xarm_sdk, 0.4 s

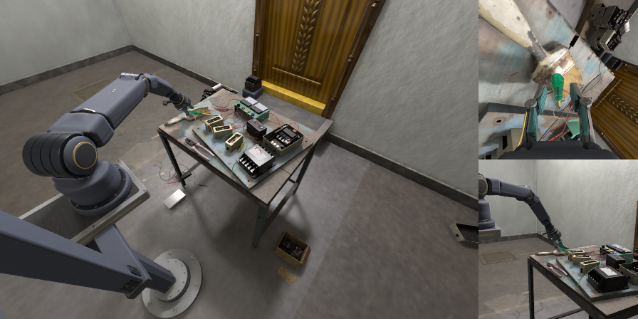R 648 417 59, 51 14 -85, 65 59 49, 42. Camera 166 -408 721, 47 43 -77, 68 -74 0
arm.set_servo_cartesian([648.2, 417.3, 59.1, 150.2, 12.0, 125.6])
arm.set_gripper_position(371)

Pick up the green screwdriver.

arm.set_servo_cartesian([654.0, 417.6, 49.2, 150.2, 12.0, 125.6])
arm.set_gripper_position(17)
